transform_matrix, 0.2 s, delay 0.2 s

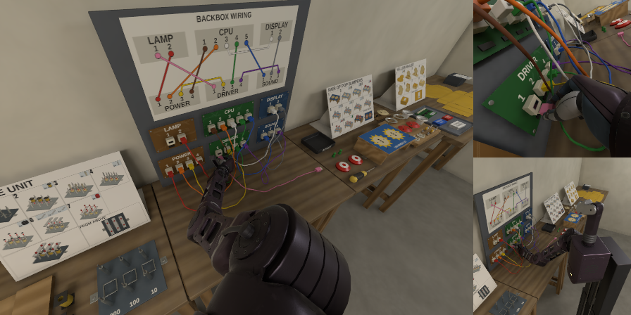R 430 -646 951, 76 -53 -38, -61 -79 -12, 7, tips 9 25 106, 13 52 107, 5 38 53, -9 36 47, -19 35 43. Base. Head -65 43. Camera 86 -79 1577, 31 -66 -68, -90 -43 0
matrix: 0.234 -0.605 0.761 0.430 -0.320 -0.787 -0.528 -0.646 0.918 -0.120 -0.377 0.951; gripper: 0.007; thumb: 0.009 0.025 0.106; index: 0.013 0.052 0.107; middle: 0.005 0.038 0.053; ring: -0.009 0.036 0.047; little: -0.019 0.035 0.043
base: 0.000 0.000 0.000
head: -1.131 0.752

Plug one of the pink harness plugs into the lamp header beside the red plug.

matrix: 0.233 -0.605 0.761 0.425 -0.319 -0.787 -0.528 -0.642 0.919 -0.120 -0.377 0.951; gripper: 0.000; thumb: 0.013 0.045 0.101; index: 0.015 0.034 0.102; little: -0.018 0.035 0.043
